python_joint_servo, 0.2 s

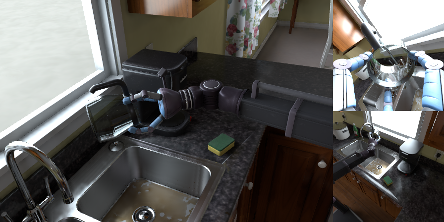R joints -82 111 111 87 -47 65, -17 848 1249, -63 77 -3, 36 26 -90, 91, tips 0 -49 146, 48 31 147, -49 26 147. Torso joints 778. Camera -589 401 1705, 73 41 -55, 46 -89 -6
arm.servo_j([-1.437, 0.111, 0.111, 1.525, -0.819, 1.142])
arm.gripper.move(0.091)
arm.move_thumb(0.000, -0.049, 0.146)
arm.move_index(0.048, 0.031, 0.147)
arm.move_middle(-0.049, 0.026, 0.147)
torso.move(0.778)

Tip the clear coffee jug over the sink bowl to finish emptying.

arm.servo_j([-1.437, 0.112, 0.112, 1.526, -0.819, 1.142])
arm.gripper.move(0.077)
arm.move_thumb(0.000, -0.013, 0.135)
arm.move_index(-0.001, -0.001, 0.126)
arm.move_middle(0.002, -0.001, 0.126)
torso.move(0.806)
